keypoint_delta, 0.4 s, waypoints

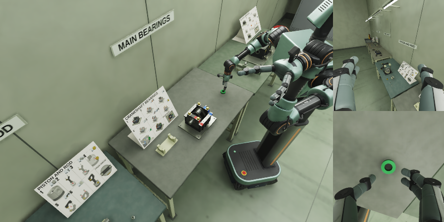R 444 1238 1297, 0 100 0, 20 0 98, 56, tips 0 -37 145, 12 36 147, -12 36 147. L 257 437 456, -90 17 -39, -39 6 92, 126, tips 0 75 145, 12 -74 147, -12 -74 147. Base. Camera 1315, -5 77 64, 100 7 0

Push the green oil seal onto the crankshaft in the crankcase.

R494559498502500497503499506t500500500i500500500m500500500 L500500499500500501500500501
